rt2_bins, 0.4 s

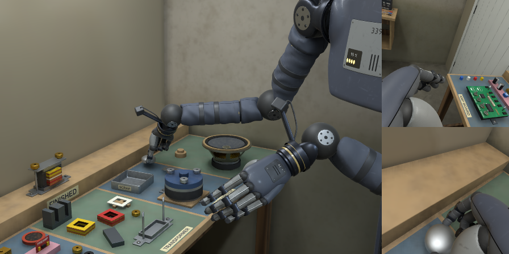R 364 -681 35, 31 -16 -94, -45 -89 0, 28, tips 15 16 124, 15 74 125, 7 43 68, -10 40 60, -21 39 55. L 528 58 243, 53 -60 -60, -78 -62 -7, 96, tips 15 12 123, 21 -106 124, 4 -106 125, -13 -107 122, -28 -104 102. Camera 1009 851 678, -44 -84 -31, -89 46 1

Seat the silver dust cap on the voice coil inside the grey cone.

0 128 128 133 128 128 128 221 128 128 128 128 128 128 128 128 125 128 129 126 127 129 126 128 128 128 128 128 128 0 128 128 128 128 128 128 128 128 128 128 128 128 128 128 128
